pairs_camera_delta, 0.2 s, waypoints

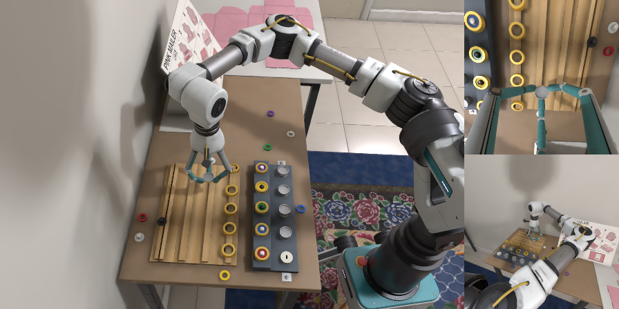R -65 62 1022, -3 61 79, -88 -40 28, 27, tips 0 -20 199, 17 10 199, -17 10 199. Camera 907, 2 -62 -79

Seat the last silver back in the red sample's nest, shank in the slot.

position x=+92 y=+77 z=-57 rotation rx=-0.2 ry=+0.0 rz=-0.9 grip=-15 thumb thumb_x=+0 thumb_y=+8 thumb_z=-2 index index_x=-11 index_y=-8 index_z=-4 middle middle_x=+11 middle_y=-6 middle_z=-4
